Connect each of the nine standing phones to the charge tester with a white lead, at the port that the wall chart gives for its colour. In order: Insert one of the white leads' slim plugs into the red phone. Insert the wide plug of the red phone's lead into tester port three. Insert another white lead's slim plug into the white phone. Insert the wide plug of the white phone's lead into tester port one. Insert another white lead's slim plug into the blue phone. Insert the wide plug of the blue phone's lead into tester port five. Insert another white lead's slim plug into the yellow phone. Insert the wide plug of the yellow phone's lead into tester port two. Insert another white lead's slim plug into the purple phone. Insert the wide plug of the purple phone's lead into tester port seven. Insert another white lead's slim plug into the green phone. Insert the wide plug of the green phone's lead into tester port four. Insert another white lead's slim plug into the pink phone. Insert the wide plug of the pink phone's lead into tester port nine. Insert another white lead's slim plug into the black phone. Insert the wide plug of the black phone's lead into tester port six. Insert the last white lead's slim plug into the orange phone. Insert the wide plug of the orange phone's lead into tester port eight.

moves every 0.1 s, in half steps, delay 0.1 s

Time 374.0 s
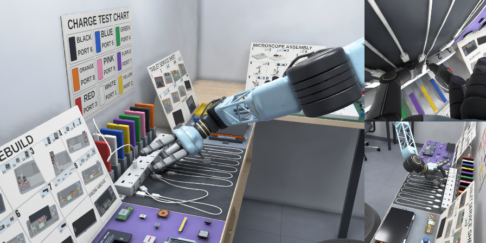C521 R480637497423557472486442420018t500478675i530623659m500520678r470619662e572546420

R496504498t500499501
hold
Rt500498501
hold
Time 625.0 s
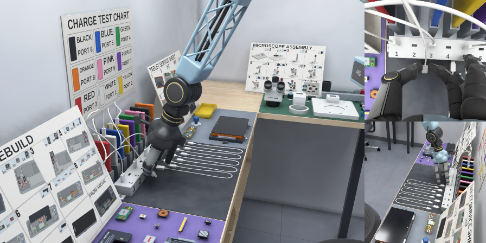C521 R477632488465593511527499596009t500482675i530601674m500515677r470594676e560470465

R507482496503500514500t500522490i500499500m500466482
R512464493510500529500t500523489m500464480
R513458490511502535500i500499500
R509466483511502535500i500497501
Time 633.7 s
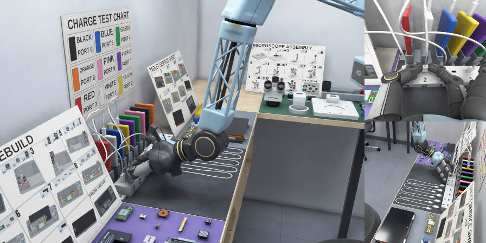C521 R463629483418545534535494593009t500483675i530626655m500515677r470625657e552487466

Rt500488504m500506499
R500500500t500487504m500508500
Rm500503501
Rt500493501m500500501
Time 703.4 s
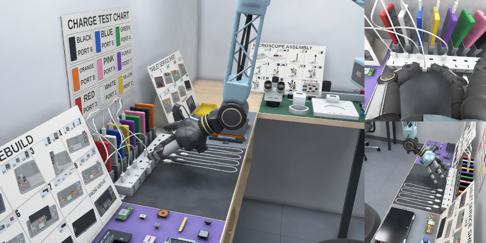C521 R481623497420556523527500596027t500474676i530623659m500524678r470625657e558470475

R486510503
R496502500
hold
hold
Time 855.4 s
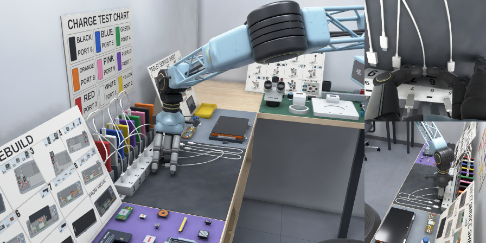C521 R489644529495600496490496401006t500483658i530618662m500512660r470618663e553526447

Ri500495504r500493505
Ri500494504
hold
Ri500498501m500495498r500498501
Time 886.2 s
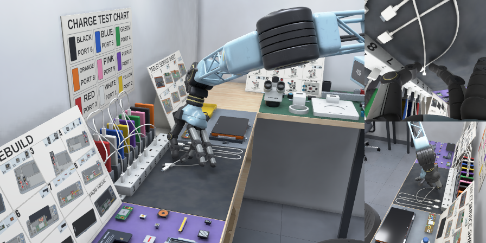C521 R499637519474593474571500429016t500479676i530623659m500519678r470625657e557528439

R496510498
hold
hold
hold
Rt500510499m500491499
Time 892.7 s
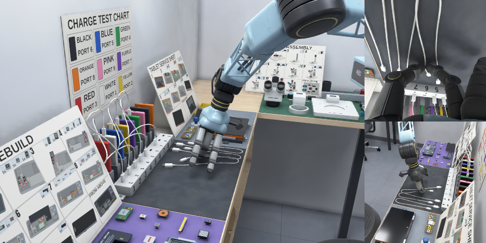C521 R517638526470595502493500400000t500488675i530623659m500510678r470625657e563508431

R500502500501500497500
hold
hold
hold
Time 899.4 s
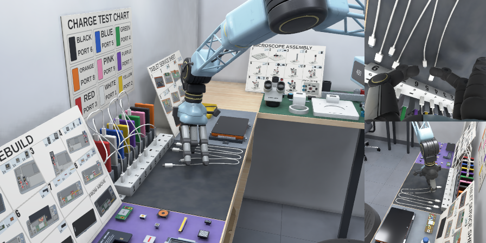C521 R505634525490599494525497403022t500475658i530621660m500520660r470625657e558508440

R496508498499490494500
R495508498500490496500i500505496
R495510498500490496500i500503497
R496510498500490496500i500503497
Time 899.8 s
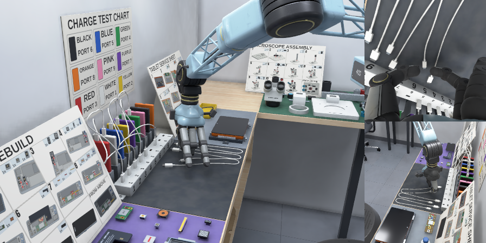C521 R504636524494600494531496405021t500476658i530623658m500521660r470624657e557510441

R497508499500492496500i500501499
hold
hold
hold
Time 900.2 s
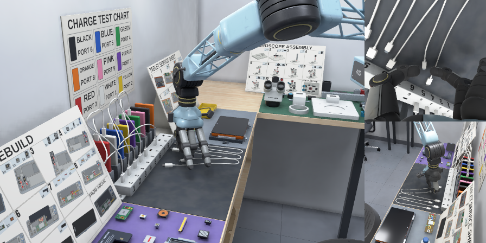C521 R503638524497600493536495407021t500476658i530625656m500521660r470624657e556512442

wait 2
R500512500500502500500
R500524500500504500500
R500528500
R500522500
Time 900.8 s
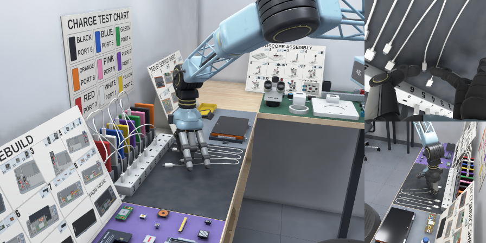C521 R503640524497600493534495406021t500476658i530625656m500521660r470624657e556513442

R501516502
R501512502
hold
R502504499
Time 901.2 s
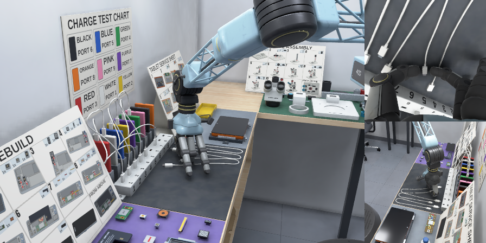C521 R503644524497600493534495406021t500476658i530625657m500521660r470624657e555516443

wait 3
Rt500501501m500498500
Rt500504501m500495500
hold
Rt500504500m500495500
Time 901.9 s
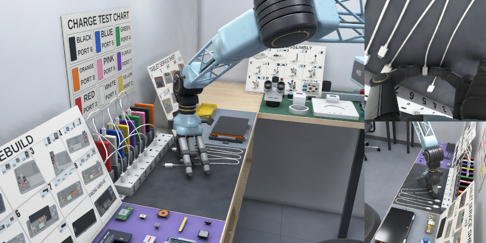C521 R503644524497600494534495406019t500477658i530625657m500519660r470624657e555516443

Rt500504500m500495500
Rt500504500m500495500
Rm500495500
Rt500504500m500495500
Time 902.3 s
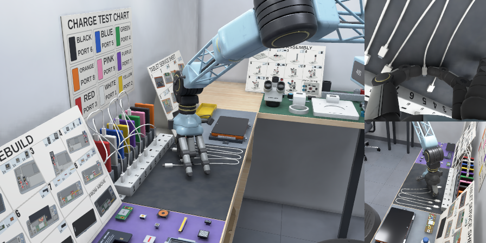C521 R503644524497600494534495406009t500481658i530625657m500513660r470624657e555516443

Rt500500499i500499501m500498499
Rt500502499i500495504m500496497r500497503
Ri500493506r500494505
Rt500504499i500493506m500495497r500493506
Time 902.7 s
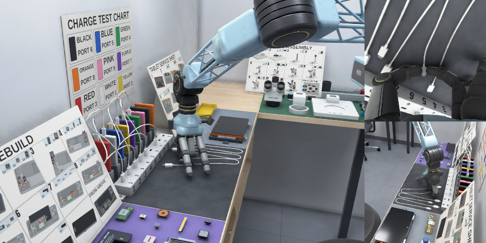C521 R503644524497600494534495406007t500481657i530624658m500511660r470624658e555516443

Ri500492506
Ri500493505r500494505
Ri500494504
Ri500494504r500497502
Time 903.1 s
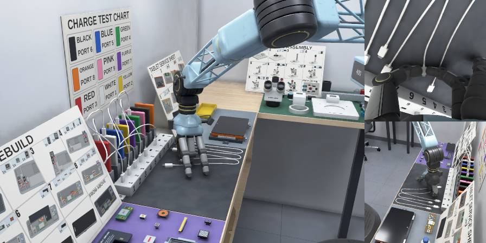C521 R503644524497600494534495406006t500482657i530615665m500511659r470617664e555516443

Ri500494504r500500499
hold
hold
hold
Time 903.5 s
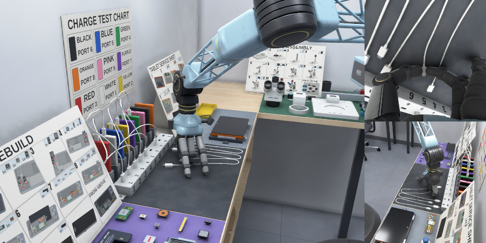C521 R503644524497600493534494406005t500482658i530613666m500511659r470611668e555516443

R500502500
R500496500
R500492500
R500486500e506496490
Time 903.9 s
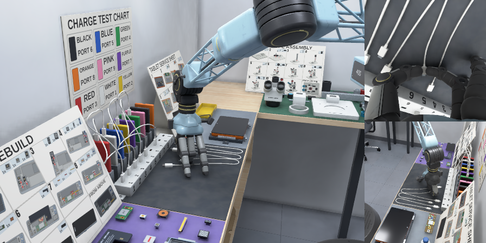C521 R503644524497600493534494406005t500482658i530610668m500511659r470610669e555515443

R500484500t500504498i500497502m500495498r500504497
R500482500i500495503m500494497r500503498
R500480500t500505498i500493504m500493497r500501499
R500478500i500493504m500492497r500500499
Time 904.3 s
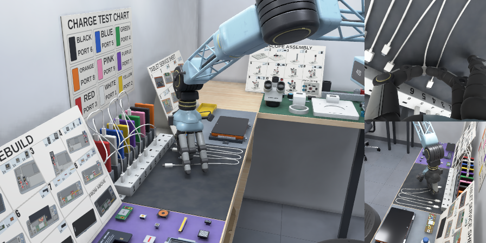C521 R503640524497600493534495406005t500483658i530606671m500511660r470610669e556514442

R500478500i500493503m500492496r500499501
R500486500i500494503
R500494500
Rt500505497i500497502r500502499
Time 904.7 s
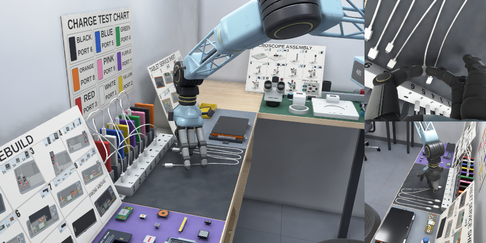C521 R503637524497600493534495406005t500483658i530598675m500511660r470607671e557511442

hold
hold
R497492499496512509500
R495484498495524519500
R490482499493528525500
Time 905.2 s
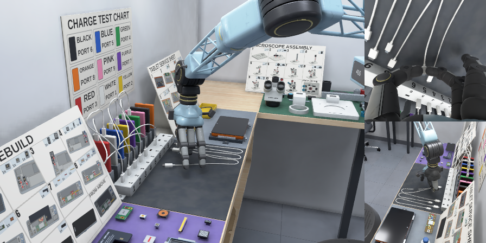C521 R503636524492599492528495404005t500483658i530595676m500511660r470608670e557510442

R484486495493528525500e507476496
R478490494492530523500
R474492494493530525500
R469494494493528525500
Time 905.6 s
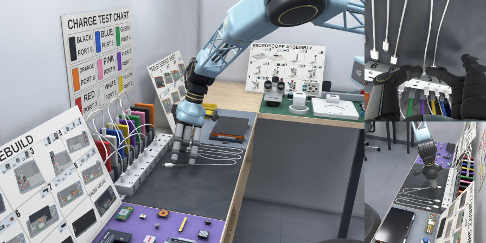C521 R498633523473596491508493401005t500483658i530595676m500511660r470608670e558504442

R469498494493528525500
R468500495493528525500
R470500496491528526500e502510492
R470502501493528525500
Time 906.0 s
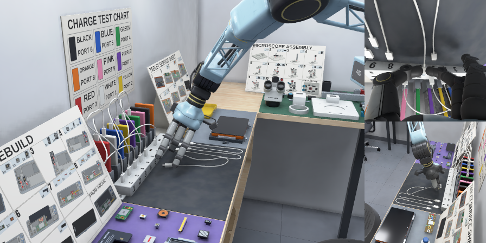C521 R491632522455589493488487402005t500483658i530595676m500511660r470608670e559501441

R474504503494526522500
R485506518497516515500
R495504535499506507500
R499504539
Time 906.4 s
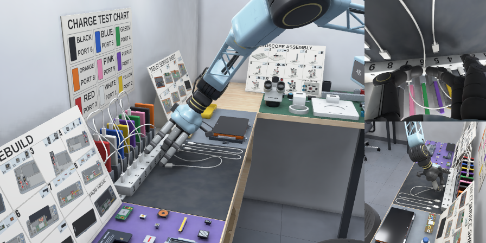C521 R486633524443582498475481405005t500483658i530595676m500511660r470608670e559504440

R501504530
R500516516
R500528504e492530507
R500522500e497524499
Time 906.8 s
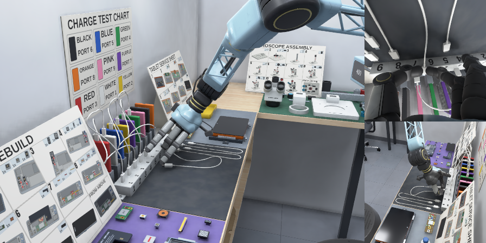C521 R486635530443582498475481405005t500483658i530595676m500511660r470608670e556507445

Re501510497
hold
hold
hold
R501504502
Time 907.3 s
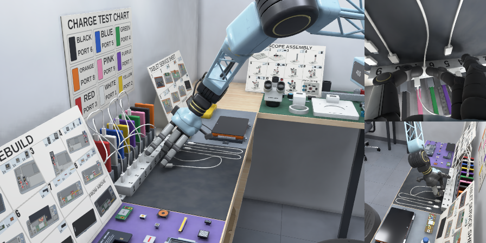C521 R486637530443582498475481405005t500483658i530595676m500511660r470608670e555510445

R501508502
R500508500
hold
hold
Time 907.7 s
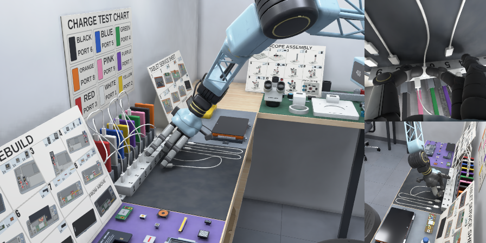C521 R486638530443582498475481405005t500483658i530595676m500511661r470608670e555510445

Rt500504498i500499500m500493496
Rt500501500i500499500m500498499
Rt500499500i500501500m500501500
Ri500501500
Rt500498500
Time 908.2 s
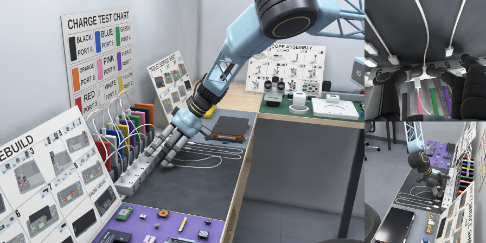C521 R486638530443582498475481405005t500483658i530595676m500511661r470608670e555510445

Rt500498500m500502500
Rt500496500m500504500
Rt500493500i500509495m500510500r500505496
Rt500493500i500516491r500509494
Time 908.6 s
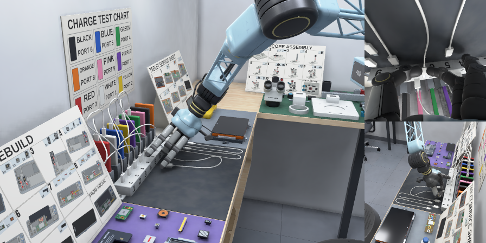C521 R486638530443582498475481405009t500481658i530596676m500513660r470608670e555510445

Rt500496500i500521487r500509493
Rt500499500i500519487r500512491
Ri500513490r500509492
Ri500508493r500507494
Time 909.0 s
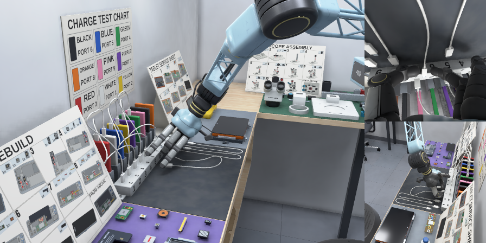C521 R486638530443582498475481405024t500475657i530616664m500522661r470617663e555510445

hold
R501498502i500503497
R505492502
R512484500
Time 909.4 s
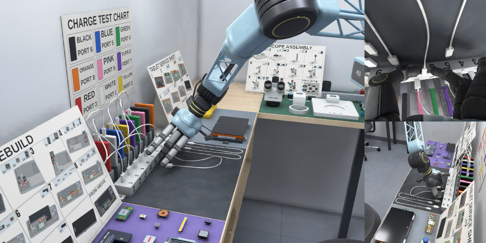C521 R486638530443582498475481405023t500475658i530623658m500522661r470624657e555510445

R521472500
R523464501
R516476500
R504490500
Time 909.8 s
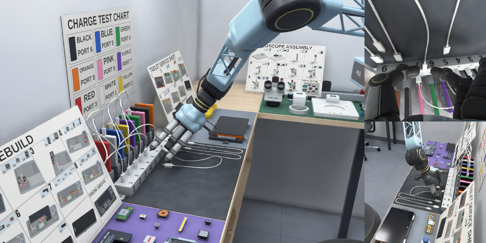C521 R490633530443582498475481405023t500475658i530625657m500522661r470624657e557506444

hold
R501500502
Re499506498
hold
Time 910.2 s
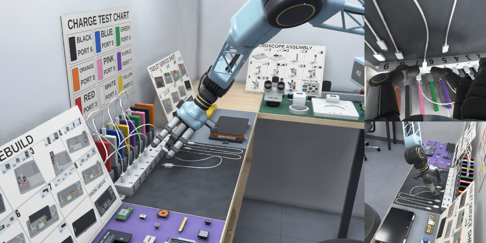C521 R491632530443582498475481405023t500475658i530625657m500522661r470624657e557504444

hold
hold
R490512499
R481524499
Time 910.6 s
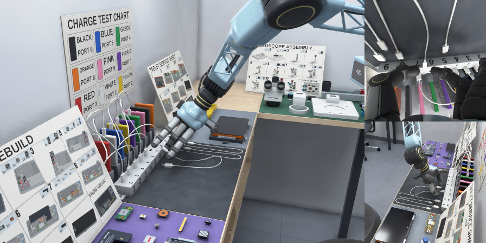C521 R491632530443582498475481405023t500475658i530625657m500522661r470624657e557505443

R481526499
R486520499
R492512498
R493508499
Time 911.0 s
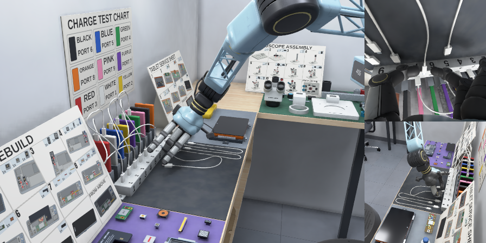C521 R487637530443582498475481405023t500475658i530625657m500522661r470624657e555509445

hold
hold
hold
Rt500503500m500496499
Rt500505500m500494499
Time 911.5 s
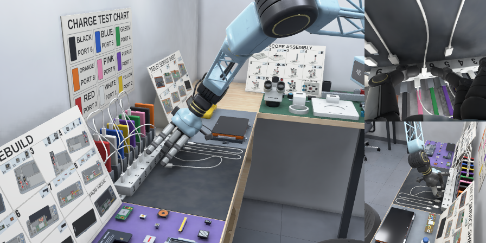C521 R486638530443582498475481405023t500475658i530625657m500522661r470624657e555510445

hold
Rt500504500m500495500
Rt500503500m500495500
Rt500503500m500495500
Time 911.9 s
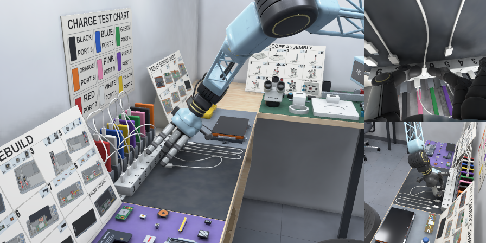C521 R486638530443582498475481405012t500480658i530625657m500516660r470624657e555510445

Rt500504500m500495500
Rt500504500m500495500
Rt500499500m500499500
Rt500500499i500499501m500498498r500499501
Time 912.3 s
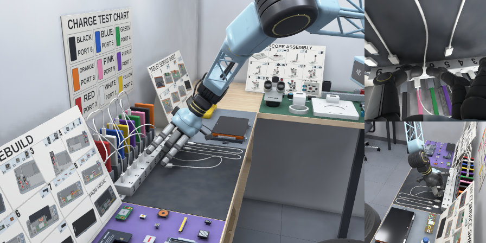C521 R487638530443582498475481405005t500483658i530625657m500511661r470624657e555510445

Rt500502498i500494505m500496497r500494505
Ri500493506r500493506
Rt500504498i500492506m500494497r500492506
Ri500492506r500492506
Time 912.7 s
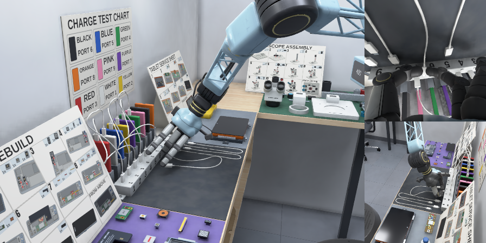C521 R486638530443582498475481405005t500482658i530619661m500511660r470619662e555509445

Rt500505498i500492506m500493497r500492506
Ri500492505r500492505
Ri500492505m500492496r500492505
Ri500492505r500492505
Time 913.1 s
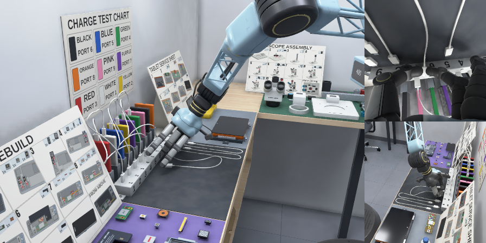C521 R487638530443582498475481405005t500483658i530610668m500511660r470609668e555509445

Ri500492505r500492505
Ri500492505r500492505
R503500501497500495500i500491504r500493503
R508498498493500488500e495480516
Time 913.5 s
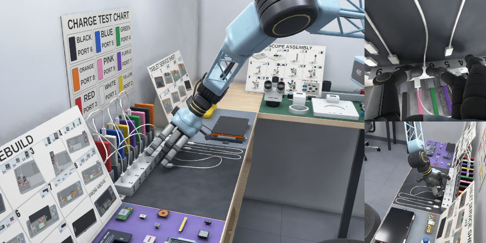C521 R487638530443582498475481405005t500483658i530601674m500511660r470600674e555509445

R512498498494500485500
R512500498i500498501r500497501
R508500498
hold
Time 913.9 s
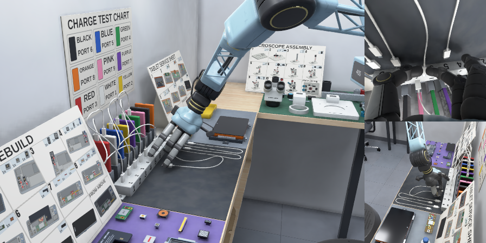C521 R489638529449586495474480406005t500483658i530595676m500511660r470596675e555506447

R496498500
R488498502
R488500502
R494502501
